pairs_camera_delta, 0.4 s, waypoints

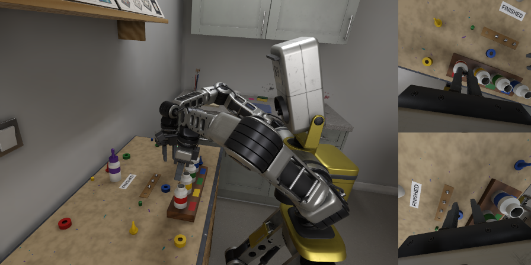R -124 104 968, -5 91 40, 90 -13 41, 28. L -69 141 768, -24 88 40, 5 -40 91, 12. Base. Camera 1481, 6 -91 -40

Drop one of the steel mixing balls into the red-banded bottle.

R: position x=-52 y=+47 z=+13 rotation rx=-0.1 ry=-0.2 rz=+0.4 | L: position x=+11 y=+6 z=-4 rotation rx=+0.2 ry=-3.2 rz=-1.4 grip=-4
